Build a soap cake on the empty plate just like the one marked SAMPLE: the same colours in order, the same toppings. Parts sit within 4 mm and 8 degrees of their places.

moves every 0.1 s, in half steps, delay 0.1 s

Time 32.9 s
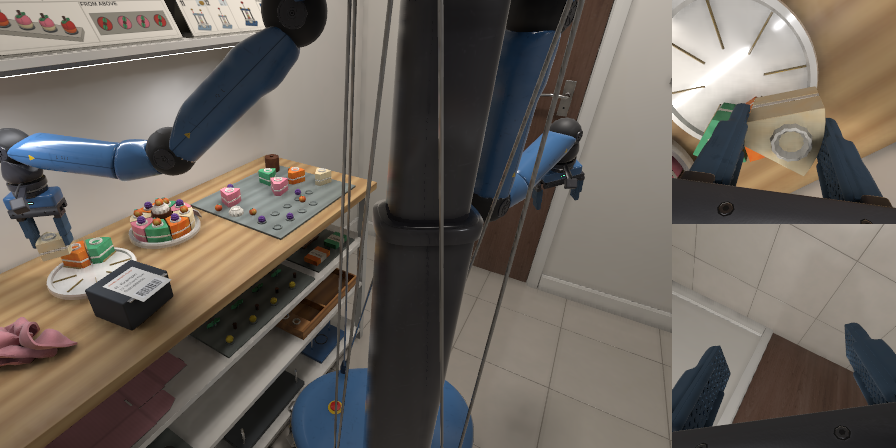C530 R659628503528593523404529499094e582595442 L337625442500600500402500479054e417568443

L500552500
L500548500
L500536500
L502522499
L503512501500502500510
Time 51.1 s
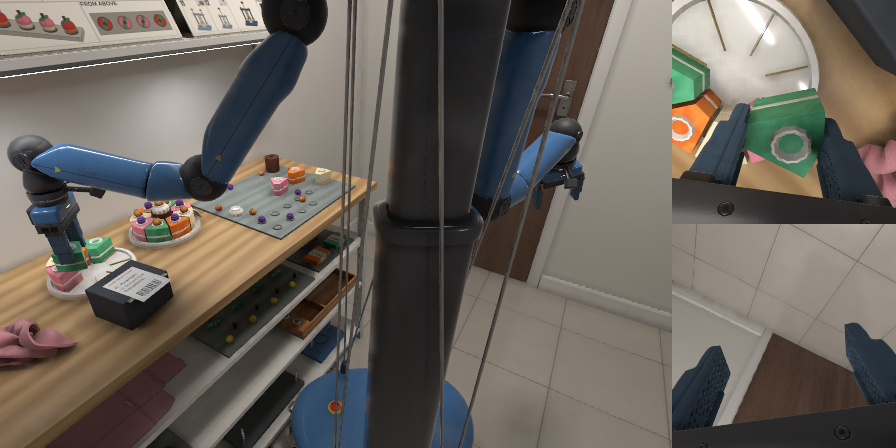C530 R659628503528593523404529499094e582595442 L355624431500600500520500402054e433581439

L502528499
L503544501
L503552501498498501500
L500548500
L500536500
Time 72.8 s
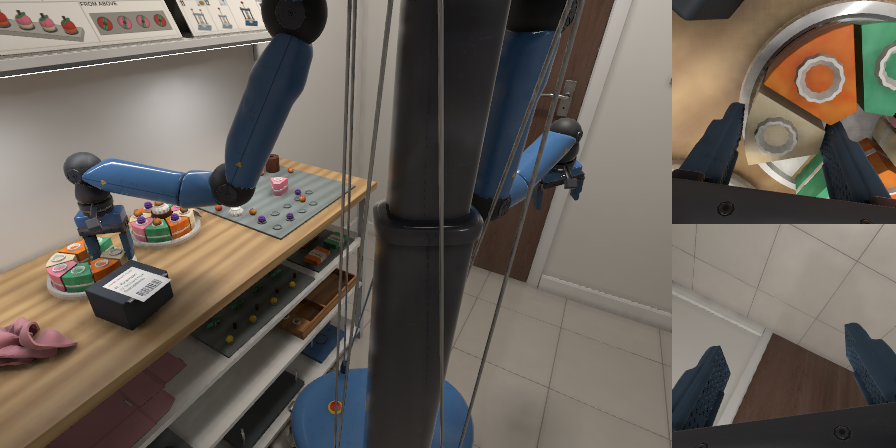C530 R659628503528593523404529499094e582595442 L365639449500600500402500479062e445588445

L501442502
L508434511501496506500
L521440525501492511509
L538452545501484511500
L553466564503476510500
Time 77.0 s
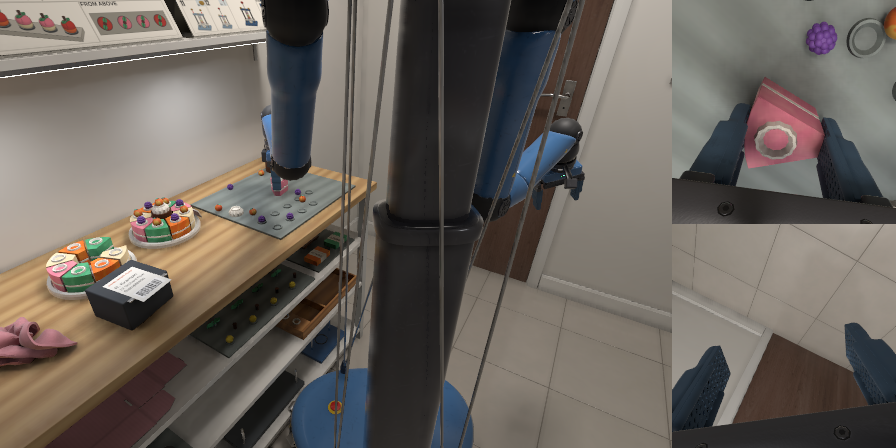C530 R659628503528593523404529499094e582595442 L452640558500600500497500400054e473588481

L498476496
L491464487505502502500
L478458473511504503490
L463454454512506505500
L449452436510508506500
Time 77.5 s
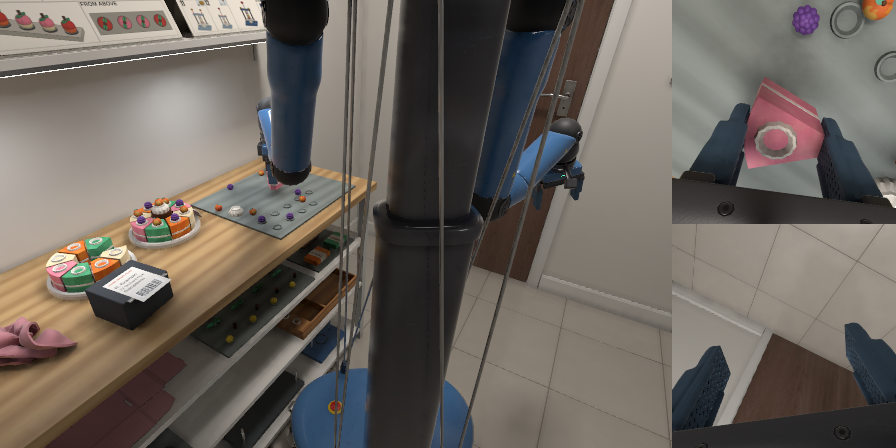C530 R659628503528593523404529499094e582595442 L449632553498600506495506400054e473589477

L435452419508510507500
L425454409507510508500
L421456406506510511500
L421458406504510511500
L421464406502512512500
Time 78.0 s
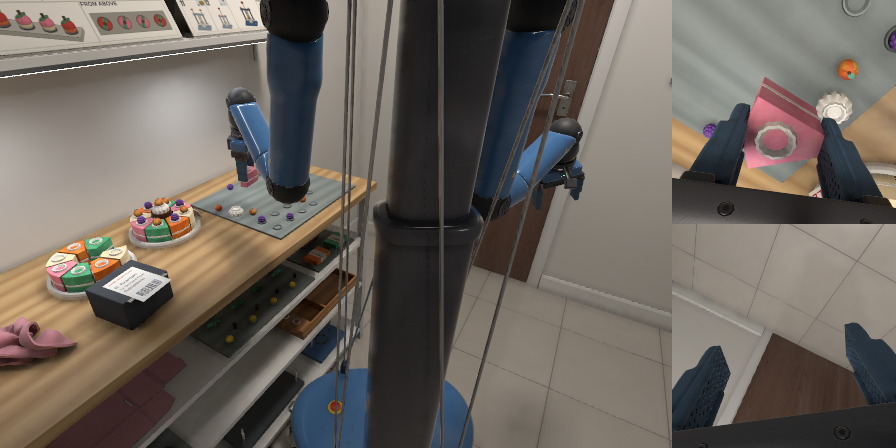C530 R659628503528593523404529499094e582595442 L429619530491599515485513402054e473594461

L421470406500512513500
L420476407499510514500
L420482407496510514500
L420484407493510513500
L420488407491510512500
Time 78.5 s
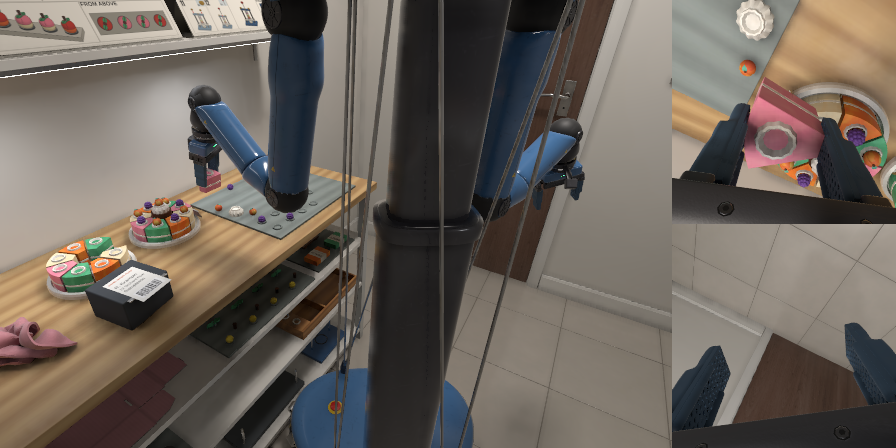C530 R659628503528593523404529499094e582595442 L408612504482597516473511404054e473595452

L419492410490510510500
L419496410488510507500
L418500408488510502500
L416504409488510500500
L416508409487510498500
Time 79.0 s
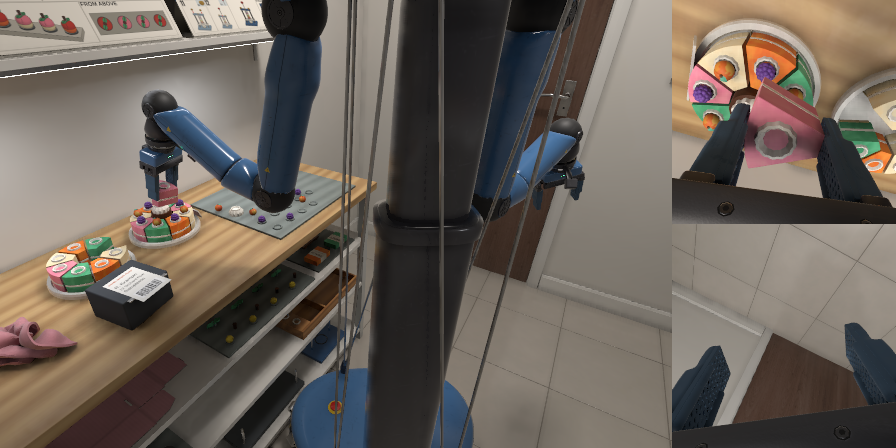C530 R659628503528593523404529499094e582595442 L386611479478597509463500407054e466594451

L415512407487510493500
L415514407488510491500
L413516408490510490500
L413518408492510486500
L416518409494512485500
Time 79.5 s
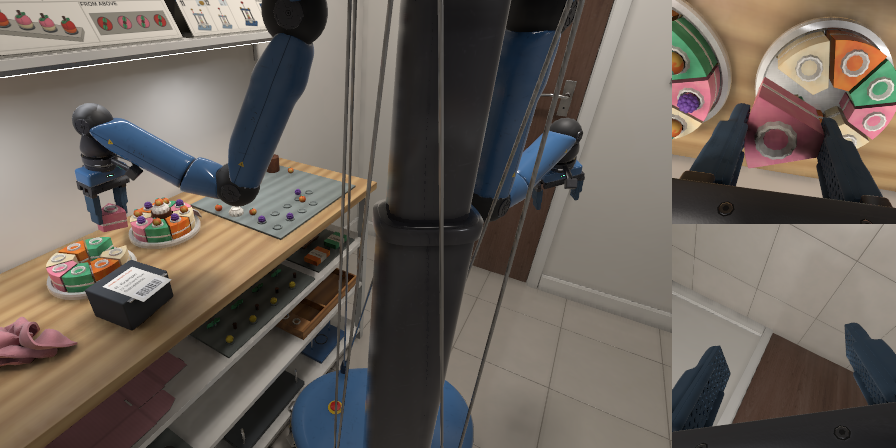C530 R659628503528593523404529499094e582595442 L363615454487599502453495412054e447588448

L424518419496510489500
L435516431499508489500
L454512450499506489500
L471510468498504492500
L485506485
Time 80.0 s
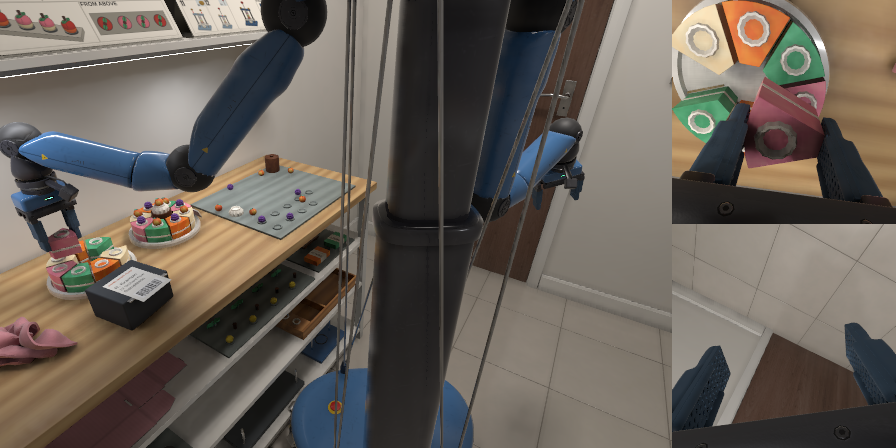C530 R659628503528593523404529499094e582595442 L346620436499600500446500416054e426576441

hold
L500498500500500500500
hold
B501500500
B506496500
B515489499
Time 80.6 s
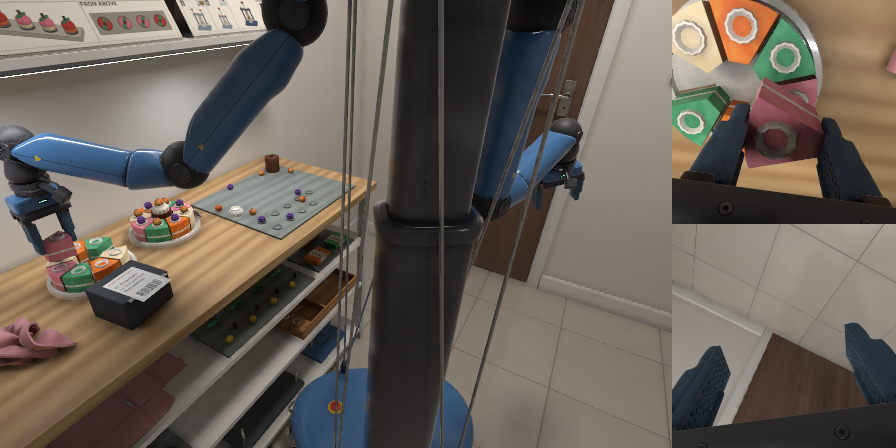C530 R659628503528593523404529499094e582595442 L345620435500600500446500416054e424574440

B524482499
B530478499
B533476499
B531477499
B525482499
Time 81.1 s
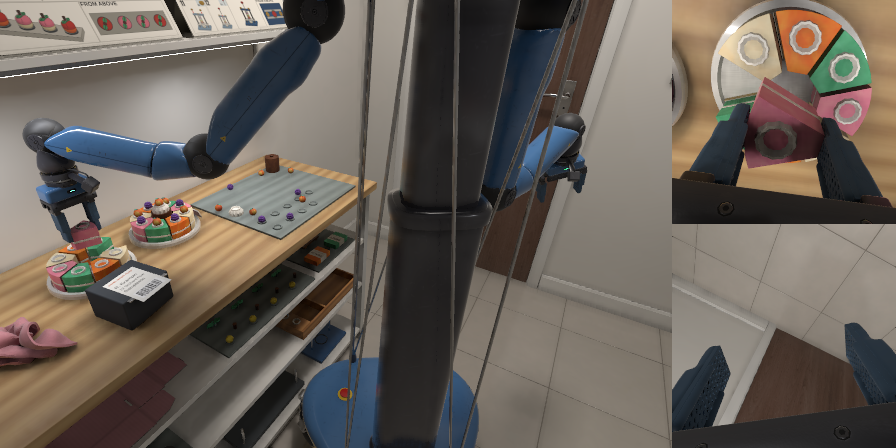C530 R668628516528593523404529499094e591595456 L354620449500600500445500416054e433574454

B515489499
hold
hold
hold
hold
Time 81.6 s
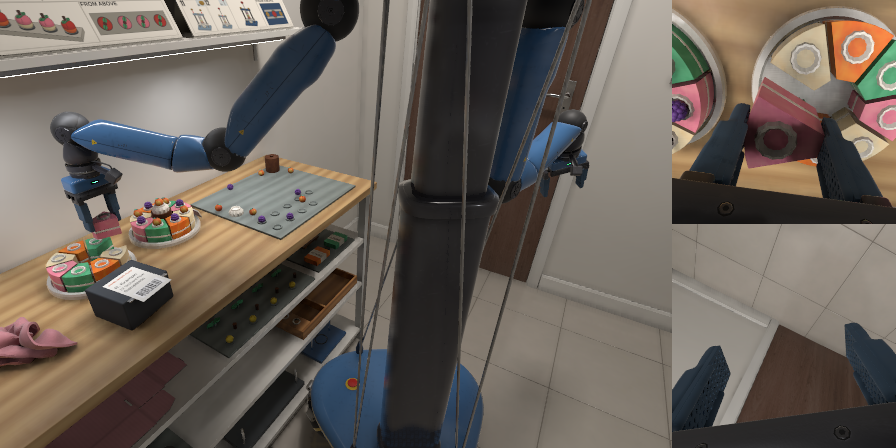C530 R673628523528593522404529499094e596595463 L359620457500600500445500416054e438574462

hold
hold
hold
hold
hold
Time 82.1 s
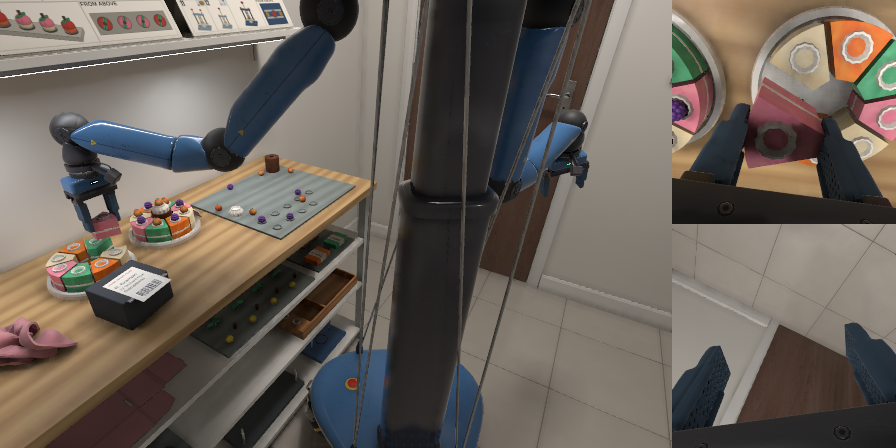C530 R674628524528593522404529499094e596595463 L359620457500600500445500416054e438574462

hold
L500502500
L500506500
L500510500
L501512497
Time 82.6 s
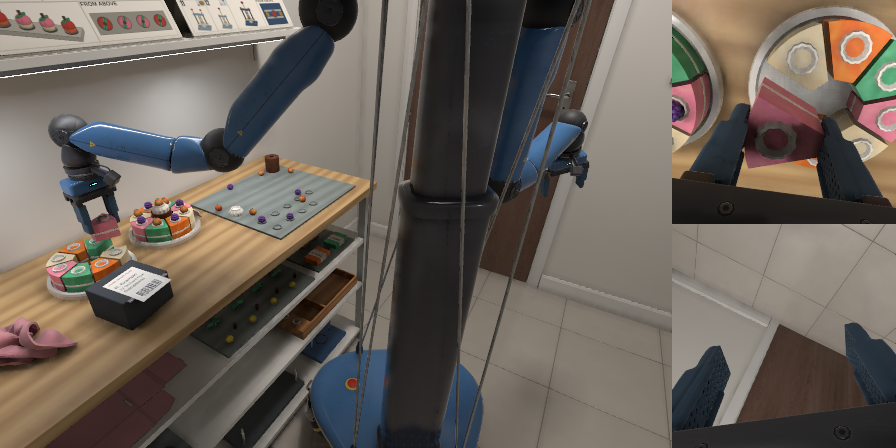C530 R673628523528593523404529499094e596595463 L359621457500600500445500416054e438574462

L501512497
L499508498
L500504500
L500500500
hold
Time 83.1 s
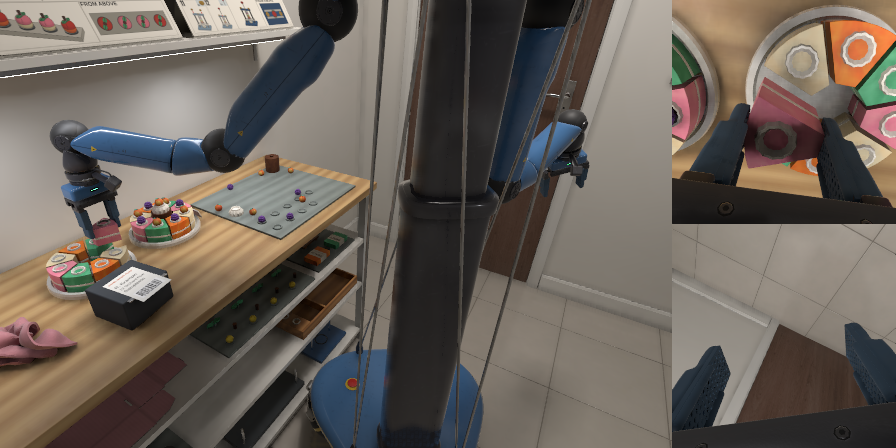C530 R673628523528593523404529499094e596595463 L359624456500600500445500416054e438574462

hold
L502512499
L503528501
L503550501
L501562502
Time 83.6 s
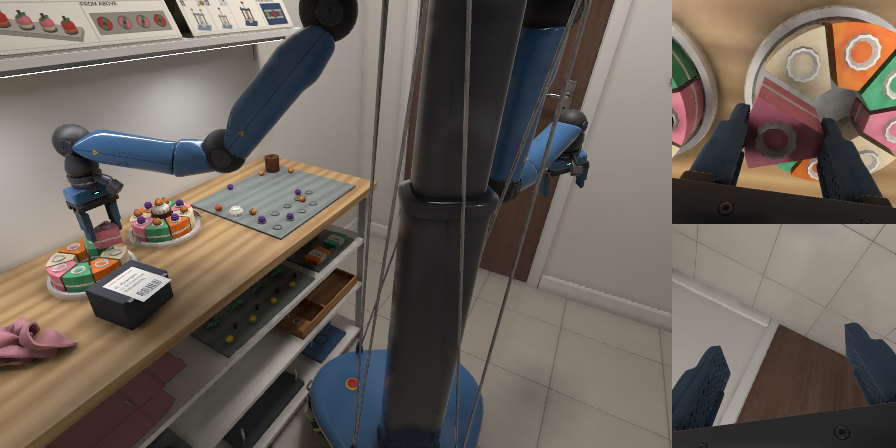C530 R673628523528593523404529499094e596595463 L359627456500600500445500416054e439574462

L502548504
L503526505
L504520503
L500510500
L500504500500498500500
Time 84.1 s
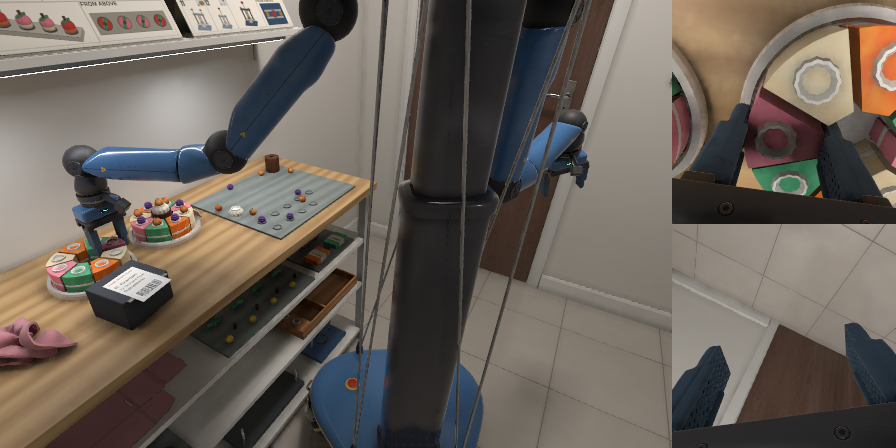C530 R673628523528593523404529499094e596595463 L360638457500600500445500416054e439575462

hold
hold
hold
L500500500500500500510
L500500500500500500508
hold
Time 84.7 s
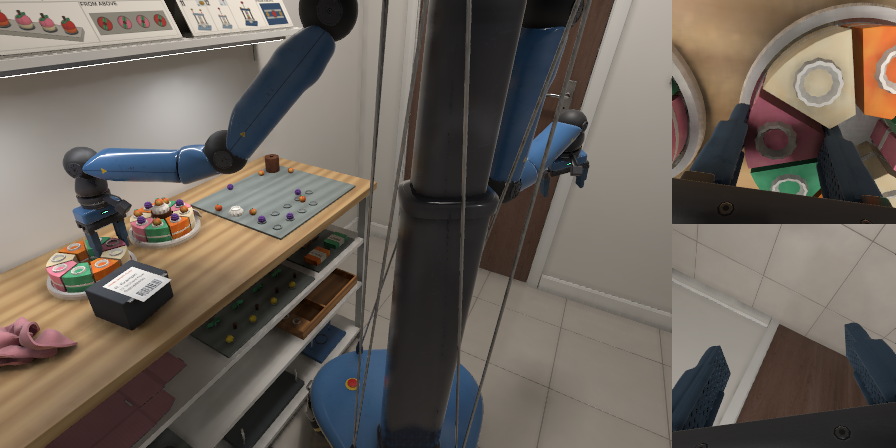C530 R673628523528593523404529499094e596595463 L360639457500600500446500416054e439575462

hold
hold
hold
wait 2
L500468500
L501438502
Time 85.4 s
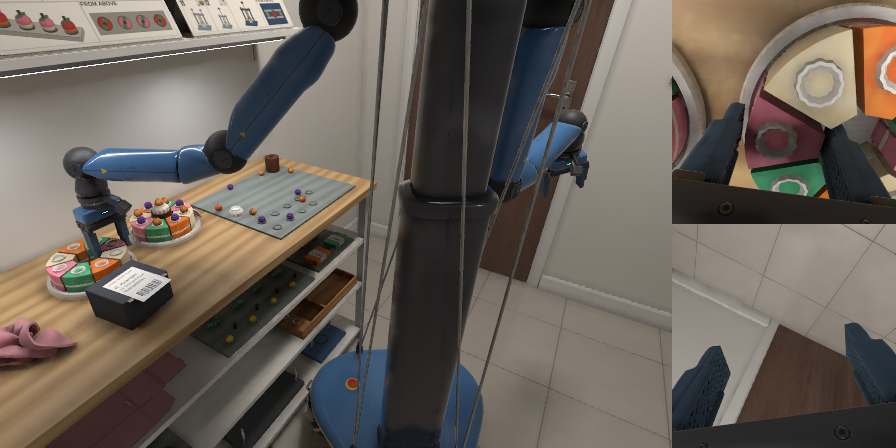C530 R673628523528593523404529499094e596595463 L360639457500600500446500416062e439575462

L505430513501500502500
L513436532499500503508
L522442557499500503500
L528448580499500503500
L535460602501500502500
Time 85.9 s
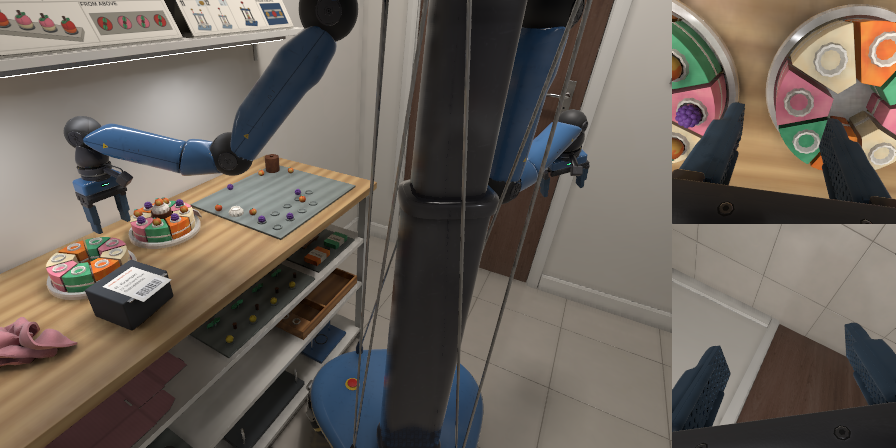C530 R673628523528593523404529499094e596595463 L362622464497600500446498416062e442577465

L544474615501500502500
L547484620502500504500
L549492619
L550498616503502501500
L552502615504502500500
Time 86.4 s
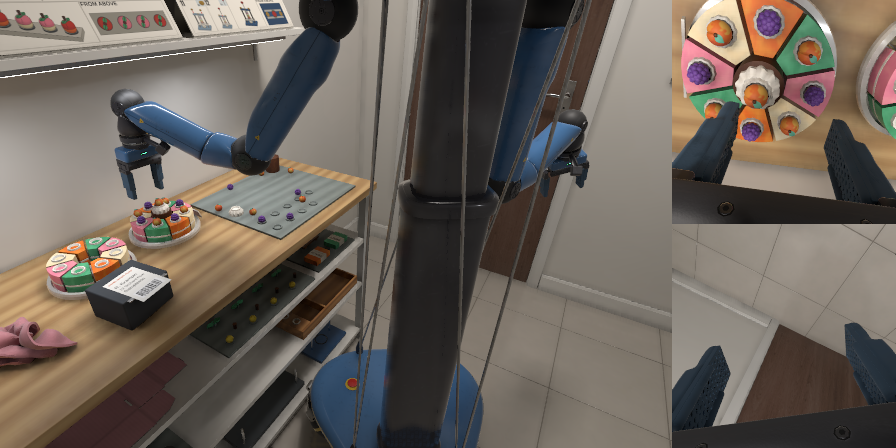C530 R673628523528593523404529499094e596595463 L374615495494600500446497416070e451582477

L554506616
L556508615
L555510613504500498500
L557512613
L559512612501500497500
